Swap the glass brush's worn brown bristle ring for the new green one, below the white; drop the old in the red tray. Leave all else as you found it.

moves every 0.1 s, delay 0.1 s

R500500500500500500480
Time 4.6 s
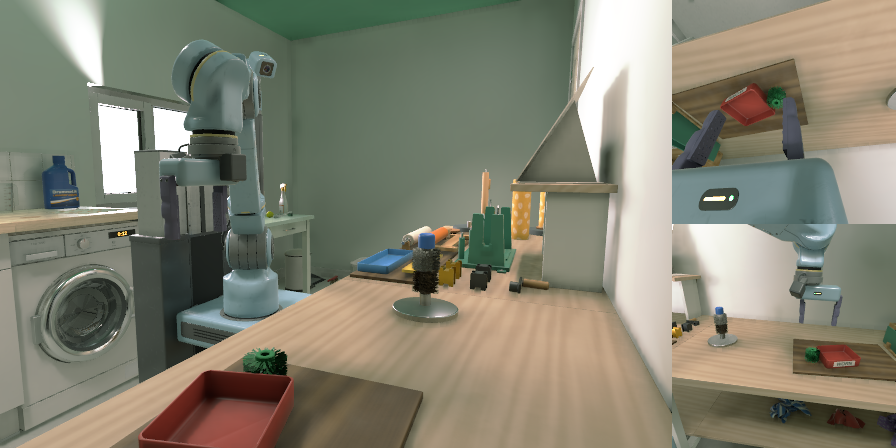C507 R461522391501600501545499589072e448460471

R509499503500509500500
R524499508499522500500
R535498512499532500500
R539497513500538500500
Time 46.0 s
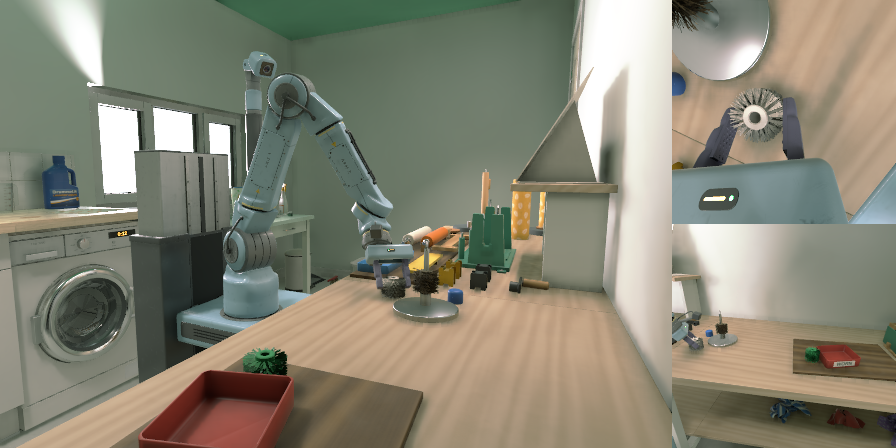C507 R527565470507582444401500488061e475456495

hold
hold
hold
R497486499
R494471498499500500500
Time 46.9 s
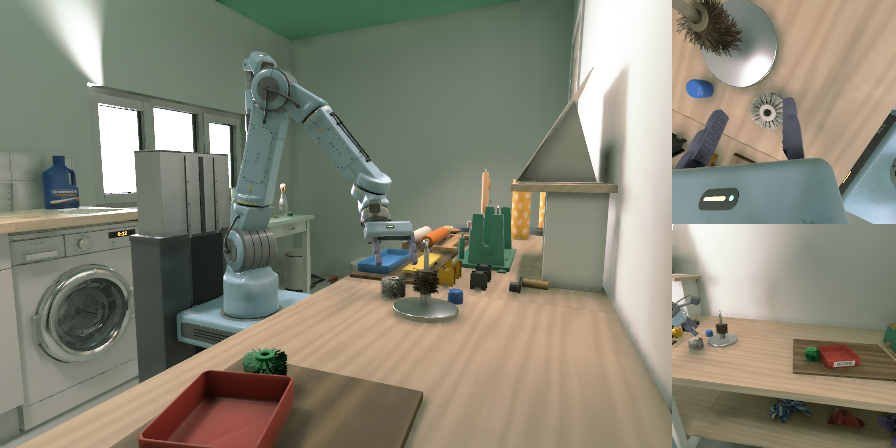C507 R527547466507582443401500488068e463451504

R524490466
R517495474
R510498485
hold
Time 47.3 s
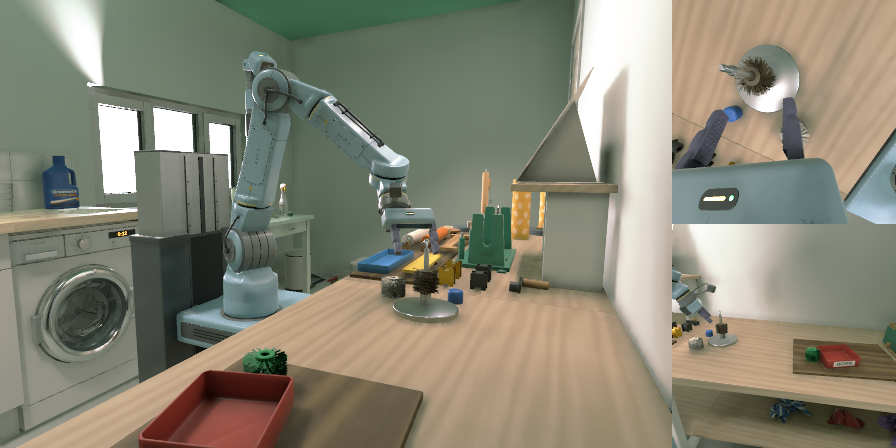C507 R536542453506582443401500488068e467454497

hold
hold
R502513492500500500497
R504526483500500500494
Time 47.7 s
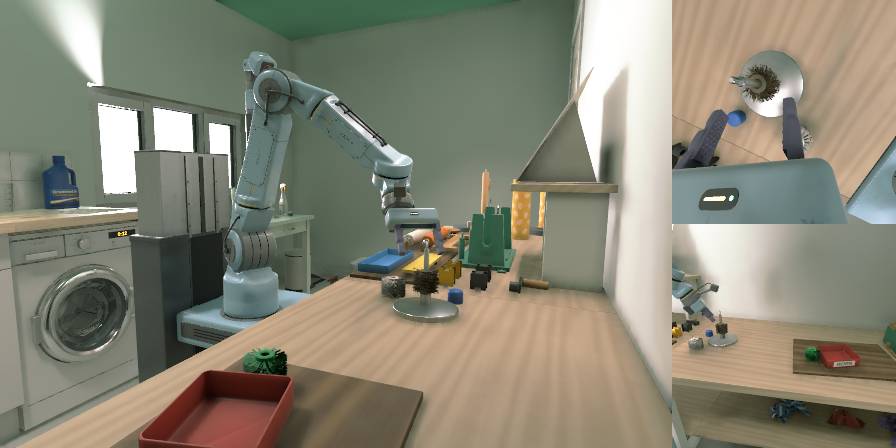C507 R537543453507582443401500488068e469454496

R504529480
R504524484500500499496
R505514491
R505505497
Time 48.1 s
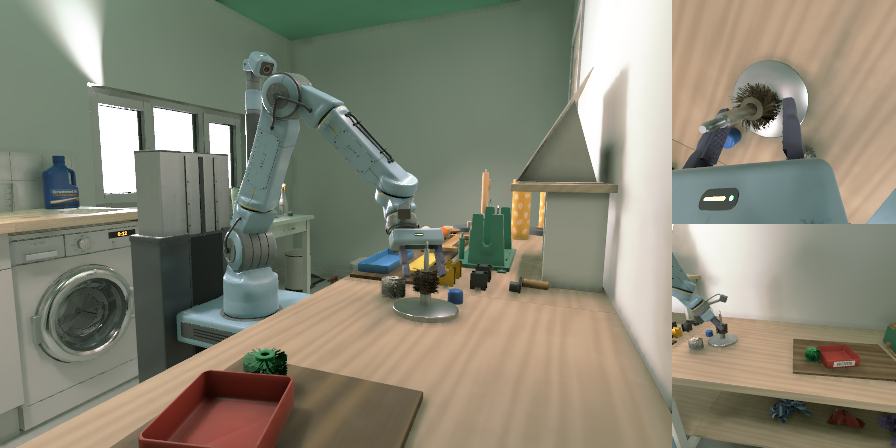C507 R538554445507582443401500489058e475458488

R502500500
hold
R500499500500500500460
R500500500500500500460
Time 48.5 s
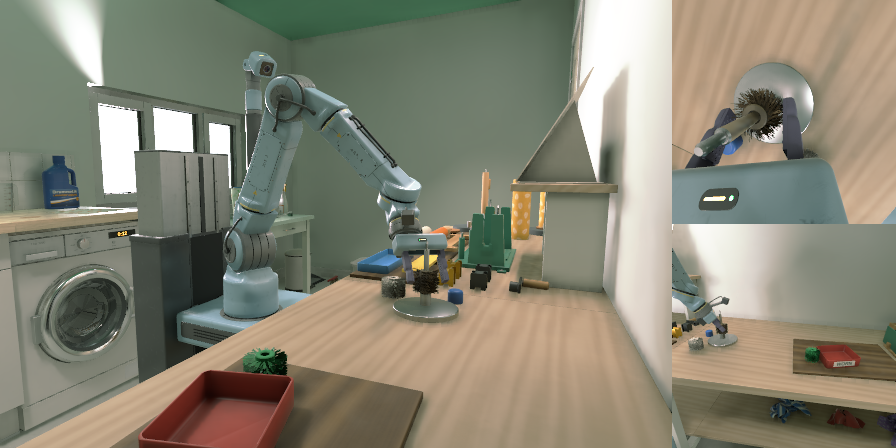C507 R539555445507582443401500488056e476459488

R500500500500500500460
R500500500500500500490
R500500500500500500490
R500500500500500500490
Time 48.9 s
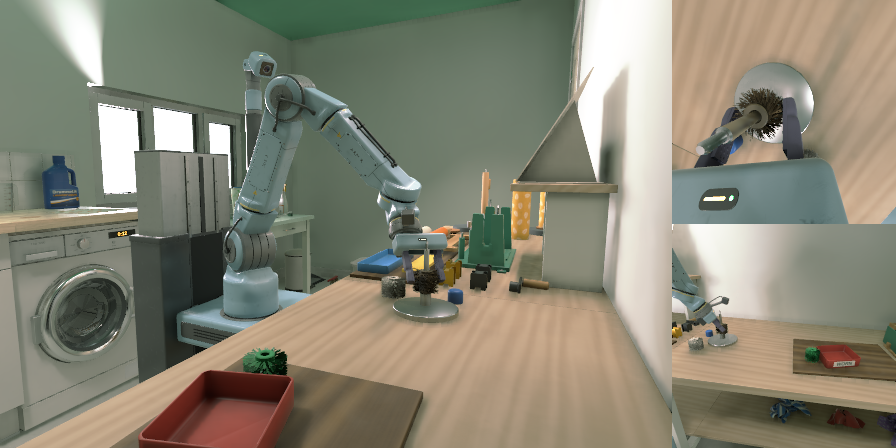C507 R540555445507582443401500488050e476459488

hold
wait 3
R500486500
R500471500
R499461500
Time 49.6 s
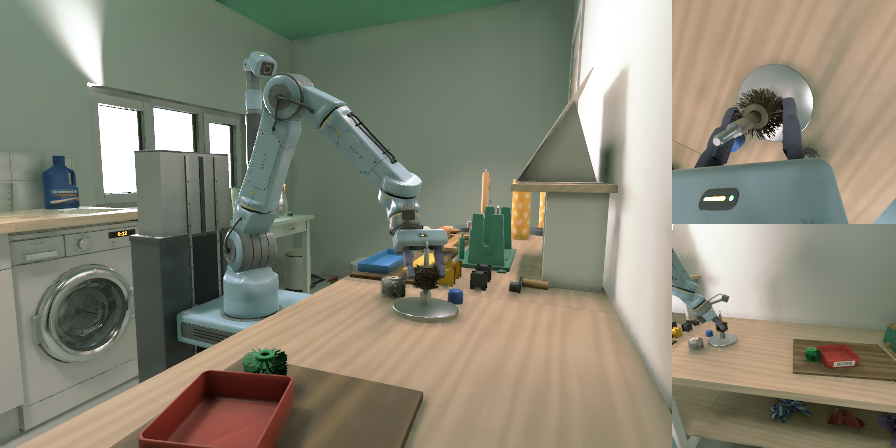C507 R540548445507582443401500488050e473457490

R500458500
R500457500
R498460498
R489470486500502501500
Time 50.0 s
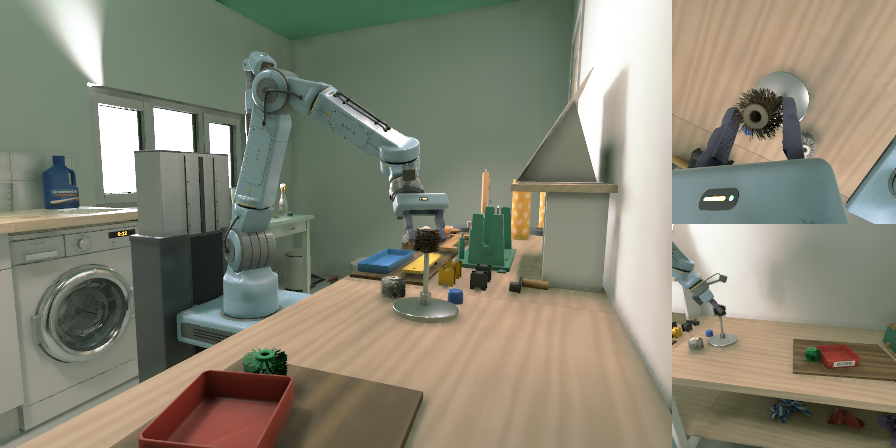C507 R540532445507582443401500488050e467454496

R479482473500504501500
R473495463500506500500e489499493
R469501459499506500500
R467504456500506500500
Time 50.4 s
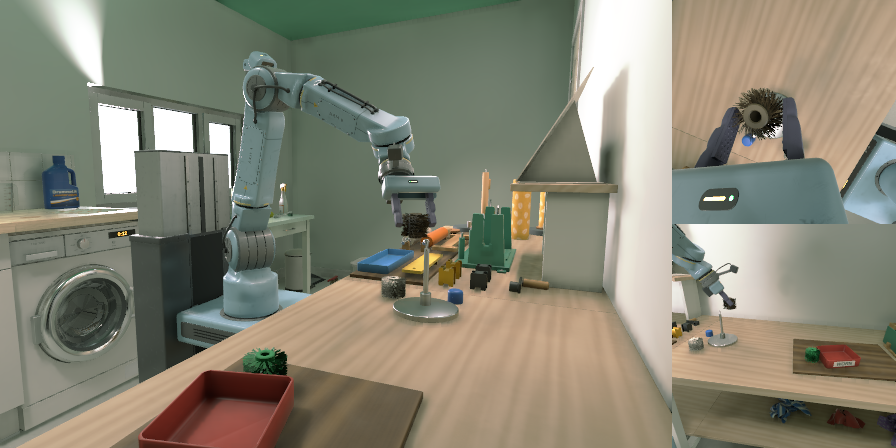C507 R528526430502582443400500496050e461452496

R467504457500506500500
R468503457500506500500
R467503456500506500500
R467504457500506500500
